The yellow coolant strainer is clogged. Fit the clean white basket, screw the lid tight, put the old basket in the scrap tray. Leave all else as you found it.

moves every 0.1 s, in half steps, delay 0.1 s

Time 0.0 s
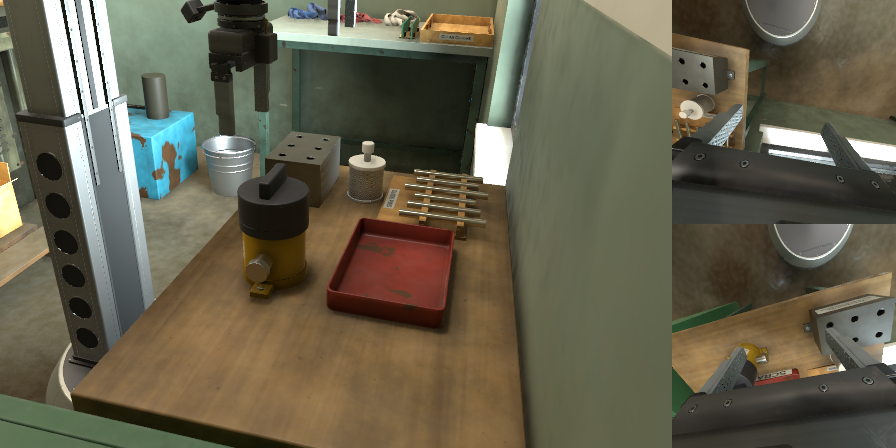C528 R469565443500600500528500596110e444483391 L504546533500600500528500596110e517454588

hold
R501490497
R501474493
R508462477e486454486
R516456455e477432479
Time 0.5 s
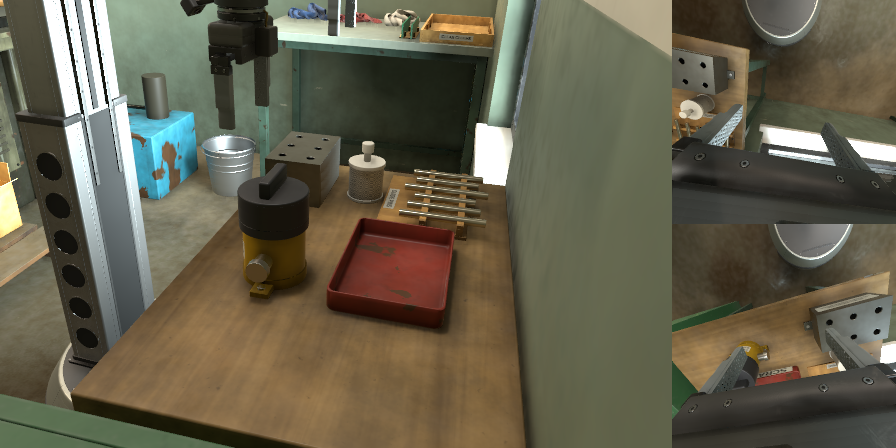C528 R470560441500600500528500596110e442478390 L504546533500600500528500596110e517453588

R525464429e464426476
R531480412e461436479
R535494404e465452484
R536500403e471476486
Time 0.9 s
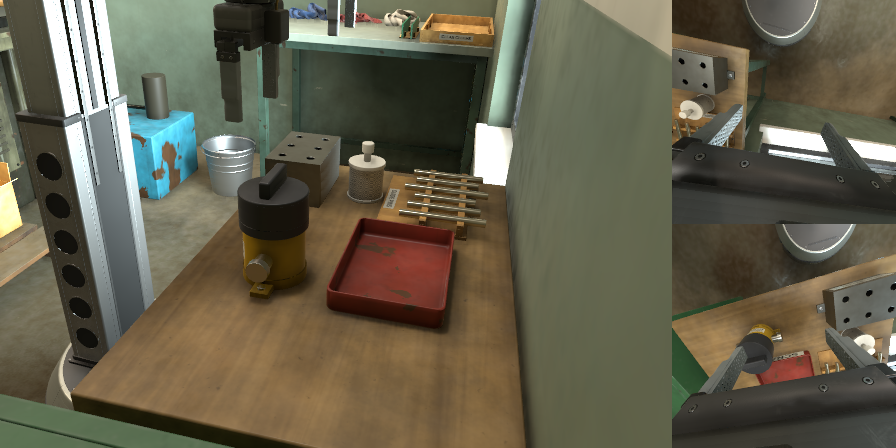C528 R476555423500600500528500596110e435465385 L504546533500600500528500596110e517454588

R534508409e478494489
R529518417
R522524437
R513528462
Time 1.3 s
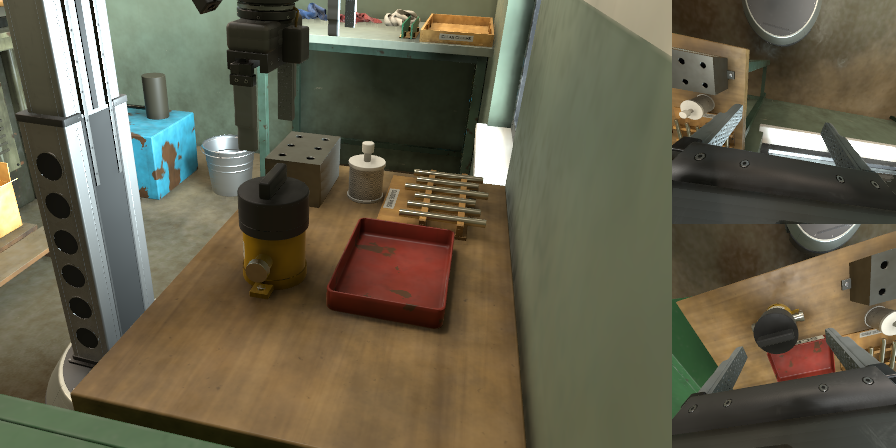C528 R482558406500600500528500596110e431465384 L504546533500600500528500596110e517454588

R507522484
hold
hold
hold
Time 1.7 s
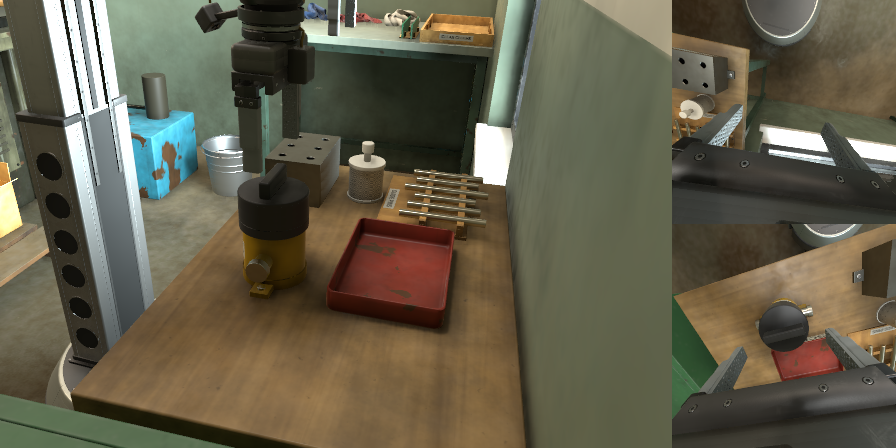C528 R483561404500600500528500596110e432467384 L504546533500600500528500596110e517454588

hold
R499514498
R499530498
R499548498
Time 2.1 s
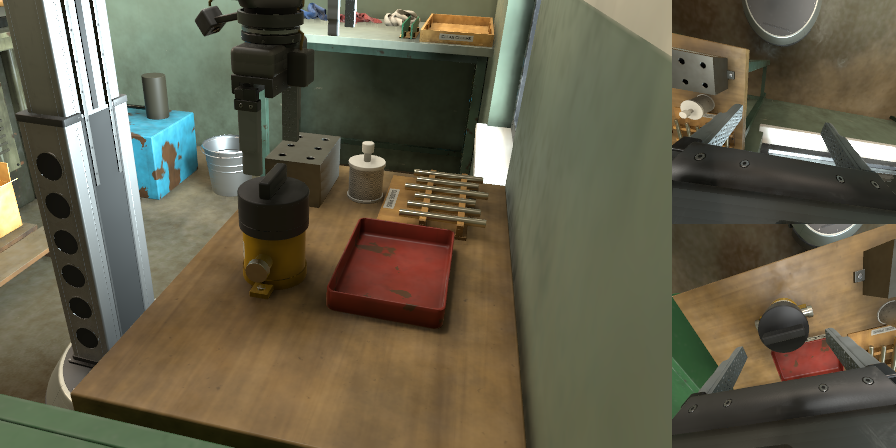C528 R483564404500600500528500596110e432469384 L504546533500600500528500596110e517454588

R500558500
R500556500
R500548500
R500536500
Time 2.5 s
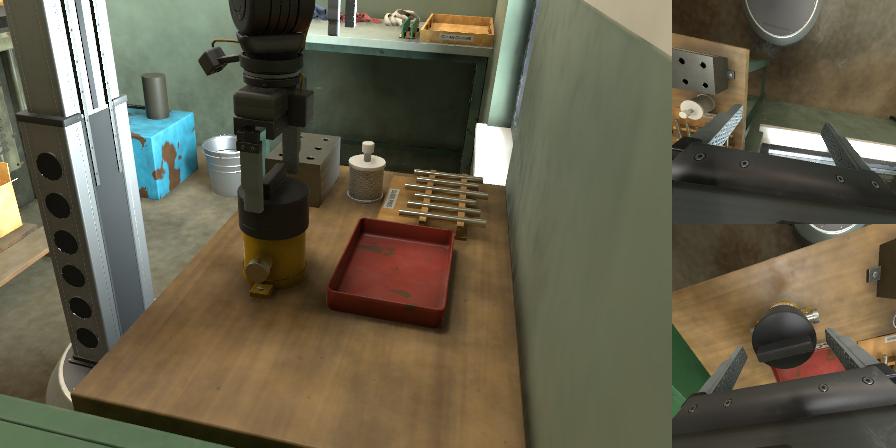C528 R483576404499600500528500596110e434476385 L504546533500600500528500596110e517454588

R500524500
R498512501
hold
hold
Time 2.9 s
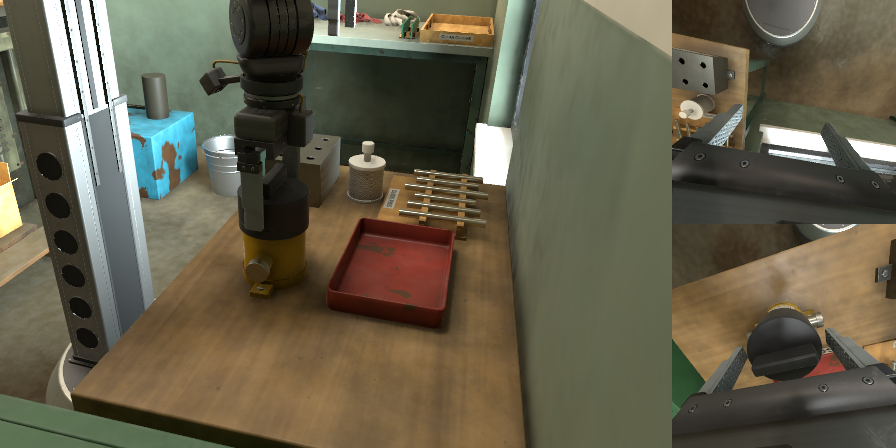C528 R483579404500600500528500596110e435478385 L504546533500600500528500596110e517454588

R500500500500500500462
hold
hold
hold
hold
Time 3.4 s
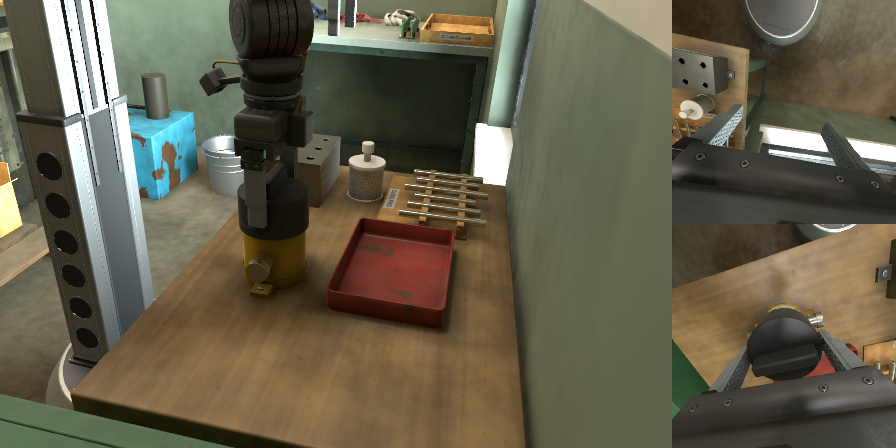C528 R483579404500600500528500596087e435478385 L504546533500600500528500596110e517454588

hold
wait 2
R500498500500476500500e505490502
R500498500500448500500
R500498500500420500500
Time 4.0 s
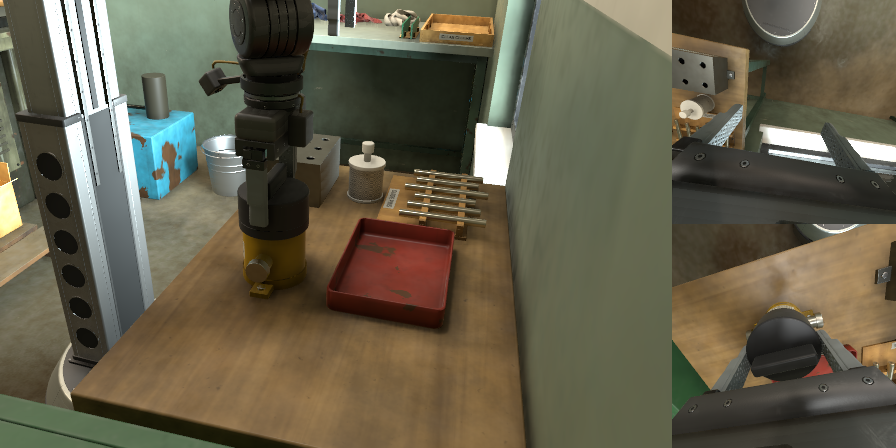C528 R483579404500600500517500598087e435477385 L504546533500600500528500596110e517454588

R500498500499400498500
R500498500499392498500
R500498500499390498500
R500498500499390498500
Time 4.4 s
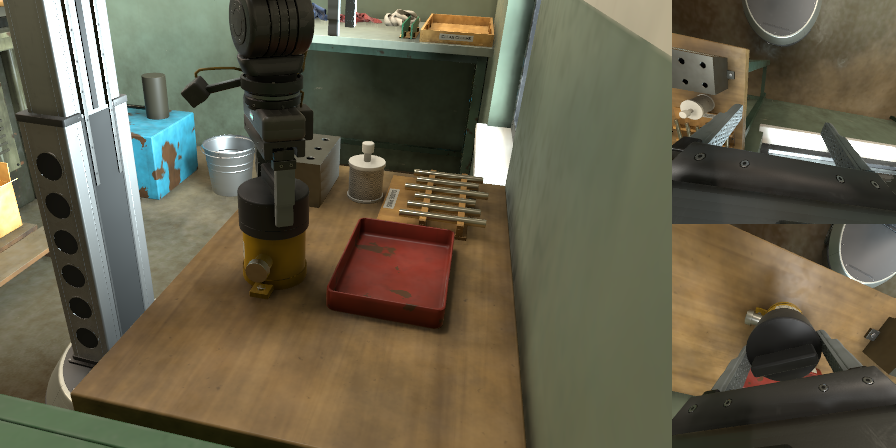C528 R483579404500600500449500586087e436475386 L504546533500600500528500596110e517454588

R500498500499392498500e497504497
R500498500499394498500
R500498500499392498500
R500498500499392498500e497500499
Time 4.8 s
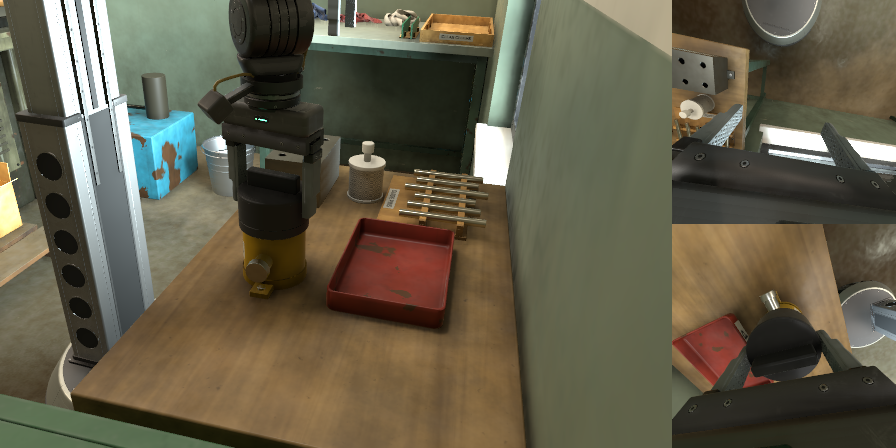C528 R483579404500600500403500524087e436474386 L504546533500600500528500596110e517453588

R500498500502392499500
R500496500502392499500
R500496500502390499500
R500496500502392499500e497500497
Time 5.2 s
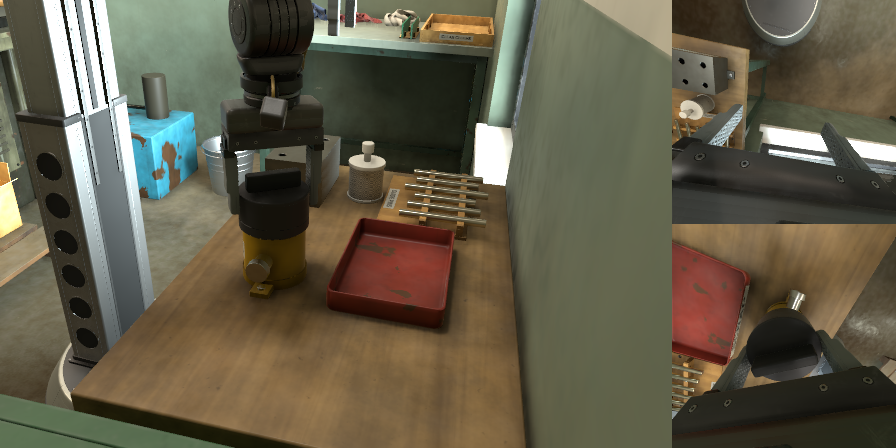C528 R483579404500600500415500447087e437473386 L504546533500600500528500596110e517453588

R500496500502394499500
R500496500502394499500e497502497
R500496500502392499500
R500496500502394499500
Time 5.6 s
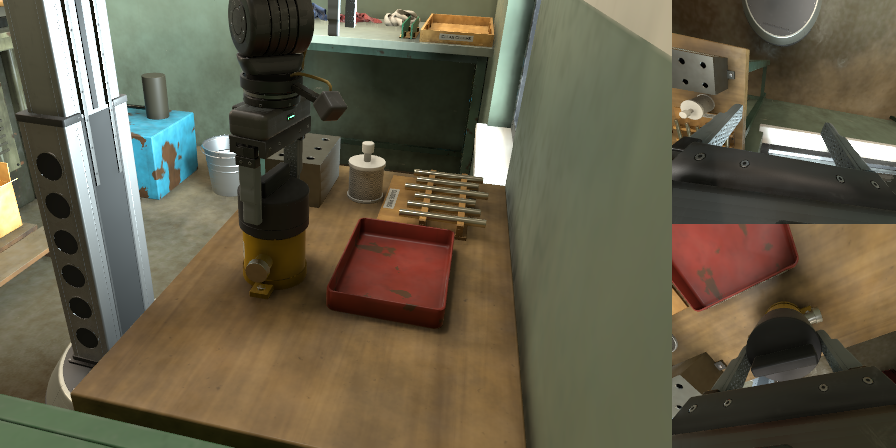C528 R483579404500600500478500403087e437473386 L504546533500600500528500596110e517454588

R500496500502392499500e497500497
R500494500502392499500
R500494500502390499500e497500497 Le500500500
R500494500502392499500
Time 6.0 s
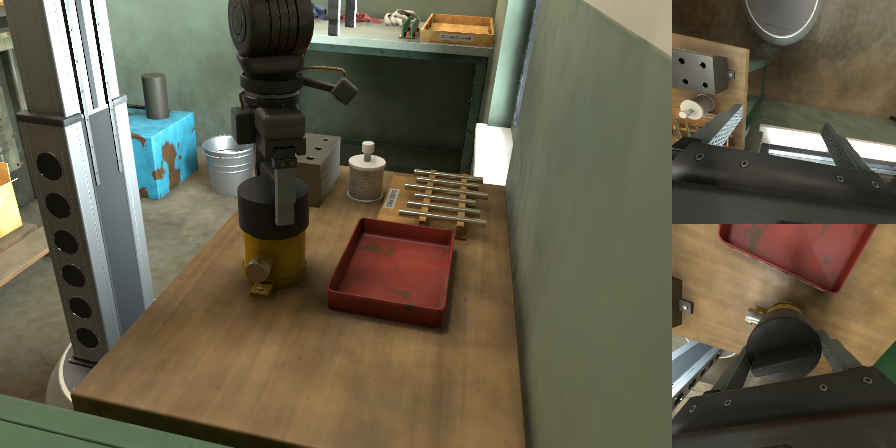C528 R483579404500600500554500416087e437473386 L504546533500600500528500596110e517454588

R500494500502392499500
R500494500500394500500e497502497
R500492500500396500500
R500492500500412500500
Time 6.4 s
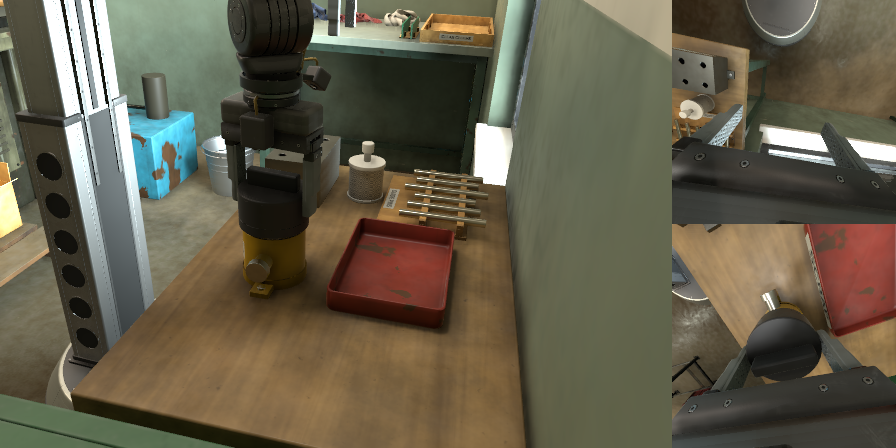C528 R483579404500600500598500478087e436473386 L504546533500600500528500596110e517454588

R500492500500432500500
R500492500500462500500
hold
hold
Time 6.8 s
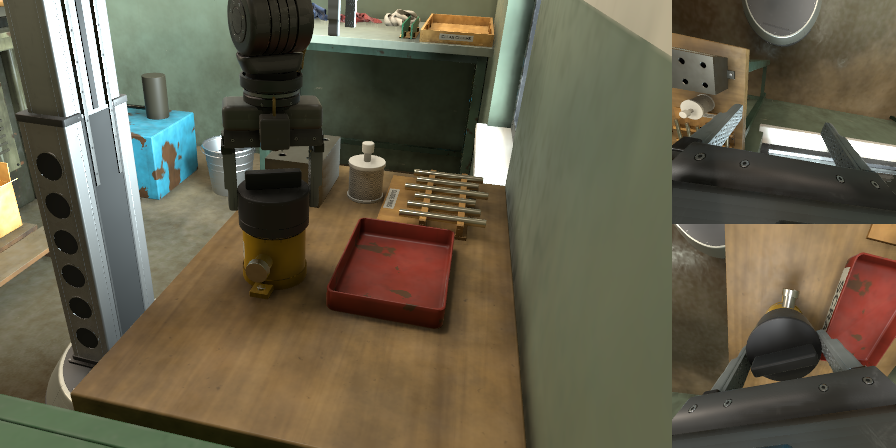C528 R483579404500600500598500519087e437472386 L504546533500600500528500596110e517454588

R498498501
hold
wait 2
R500500500
hold
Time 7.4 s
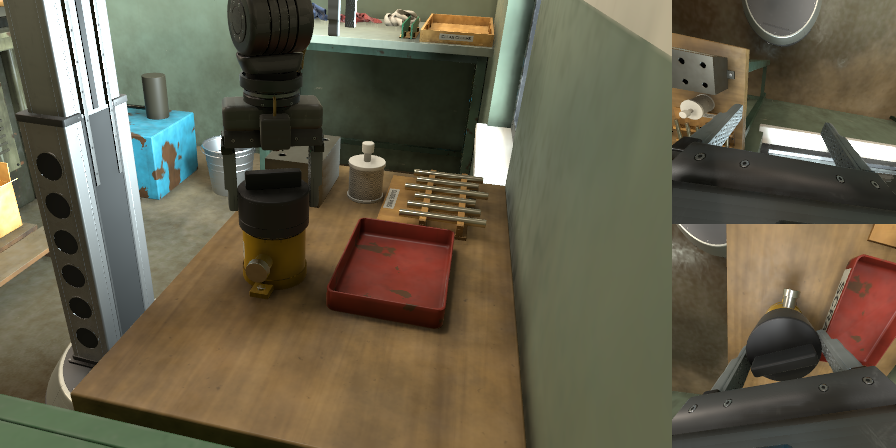C528 R483579404500600500598500519087e437472386 L504546533500600500528500596110e517454588

hold
hold
R500500500500500500512
hold
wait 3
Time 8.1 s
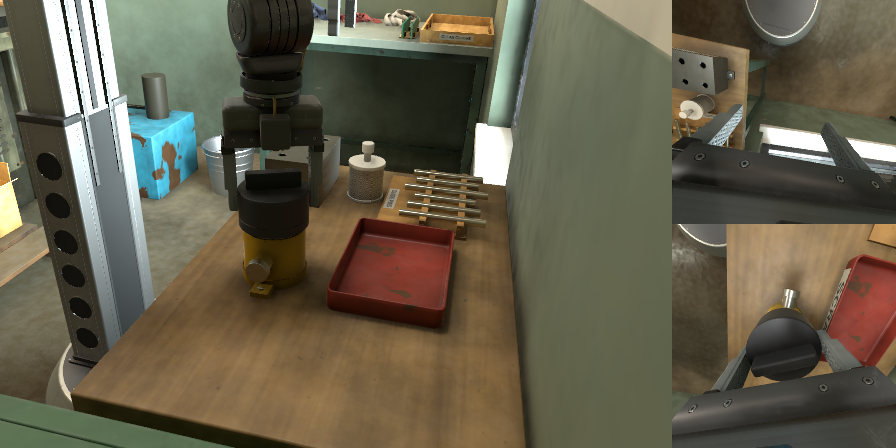C528 R483579404500600500598500519088e437472386 L504546533500600500528500596110e517454588

hold
hold
R498496501500516500500
R498494501500540500500
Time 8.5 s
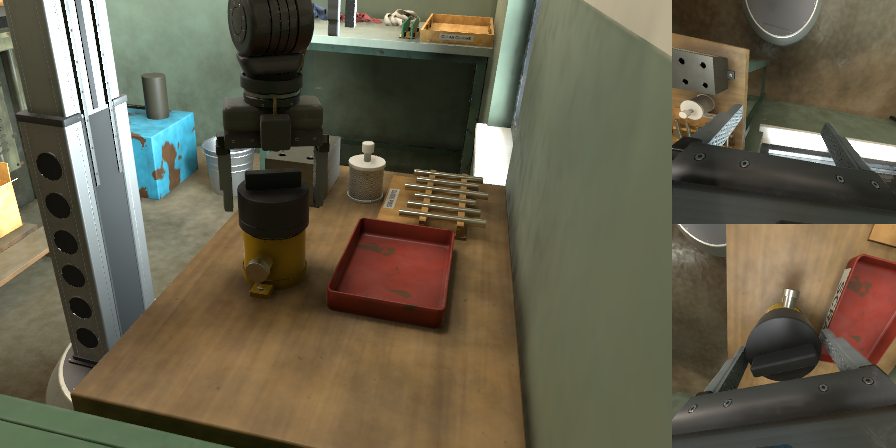C528 R483579404500600500598500518099e437472386 L504546533500600500528500596110e517454588

R500494500500570500500
R500498500500594500500
R500500500500608500500
R500502500501610502500
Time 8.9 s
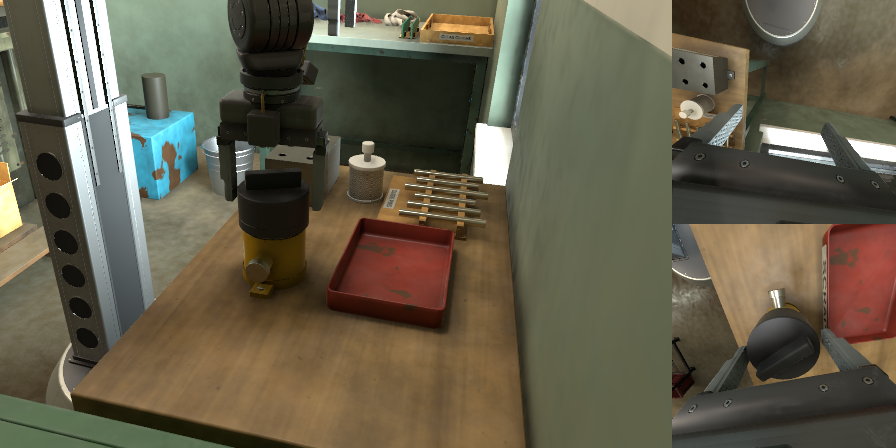C528 R483578404500600500593500463099e435475385 L504546533500600500528500596110e517454588

R500500500500614500500e492512497
R500500500500612500500
R501500502500612500500
R500500500500612500500
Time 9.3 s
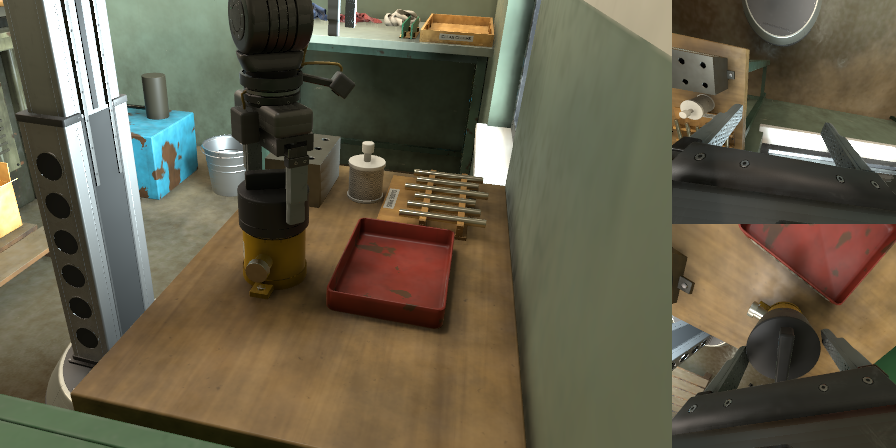C528 R483578403500600500536500407099e434478385 L504546533500600500528500596110e517454588

R498500501500612500500
R498500501500612500500e495510498
R500500500500612500500
R501500502500612500500
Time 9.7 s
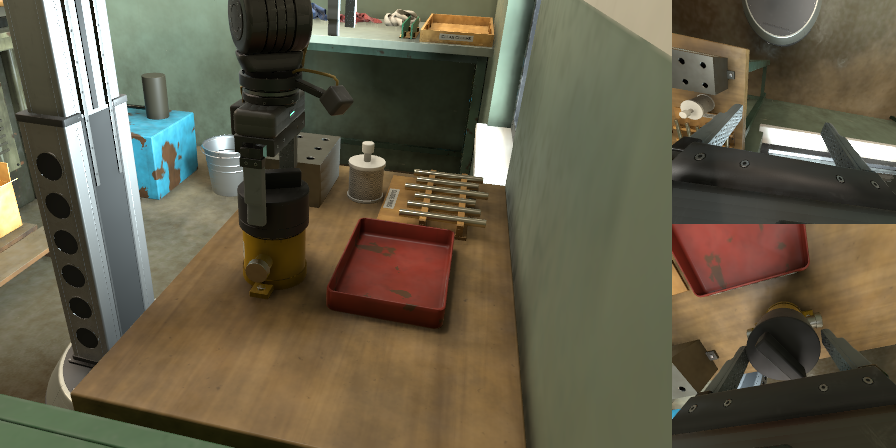C528 R483578404500600500456500410099e432481384 L504546533500600500528500596110e517454588

R500502500500614500500
R500500500500612500500
R500500500500612500500e498510501
R500500500500610500500
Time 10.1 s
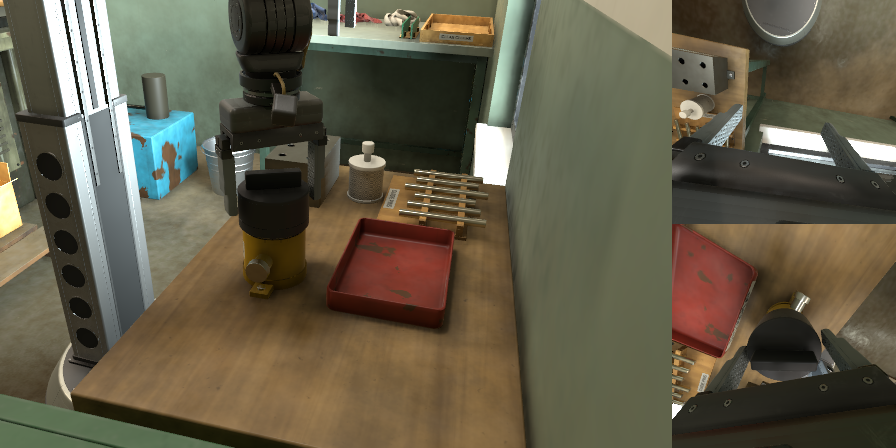C528 R483578404500600500404500472099e431484384 L504546533500600500528500596110e517454588

R500500500500612500500
R498502501501612502500
R500500500500612500500e497506499
R500500500500612500500e502492499
